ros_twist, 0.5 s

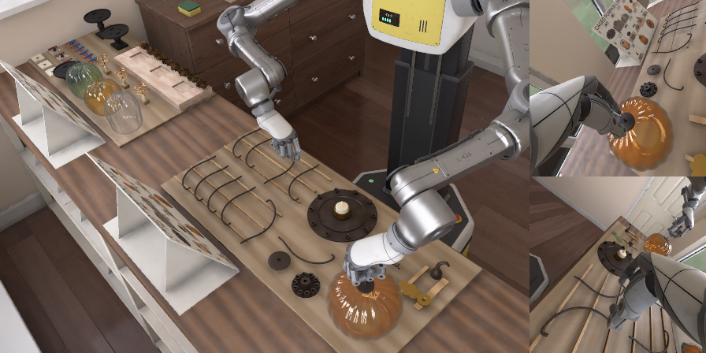R 520 -143 885, 0 2 -100, 21 98 2, 28, tips 15 20 122, 17 81 123, 7 47 80, -11 44 71. L 802 295 958, 0 1 -100, -60 80 1, 0, tips 18 -41 122, 20 -59 123, 7 -47 77, -11 -43 69. Base. Camera 1386 620 1903, -51 -51 -69, -63 77 -10

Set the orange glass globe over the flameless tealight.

right_twist: {linear: {x: 0.000, y: 0.000, z: 0.000}, angular: {x: 0.00, y: 0.00, z: 0.00}}
right_gripper: {position: 0.029}
right_thumb: {thumb_x: 0.000, thumb_y: 0.000, thumb_z: 0.000}
right_index: {index_x: 0.000, index_y: 0.000, index_z: 0.000}
right_middle: {middle_x: 0.000, middle_y: 0.000, middle_z: 0.000}
right_ring: {ring_x: 0.000, ring_y: 0.000, ring_z: 0.000}
left_twist: {linear: {x: -0.045, y: -0.040, z: 0.105}, angular: {x: 0.00, y: 0.00, z: 0.00}}
left_gripper: {position: 0.000}
left_thumb: {thumb_x: 0.000, thumb_y: -0.002, thumb_z: 0.000}
left_index: {index_x: 0.001, index_y: 0.002, index_z: 0.001}
left_middle: {middle_x: 0.000, middle_y: 0.000, middle_z: -0.011}
left_ring: {ring_x: 0.000, ring_y: -0.002, ring_z: -0.011}
cmd_vel: {linear: {x: 0.000, y: 0.000}, angular: {z: 0.000}}
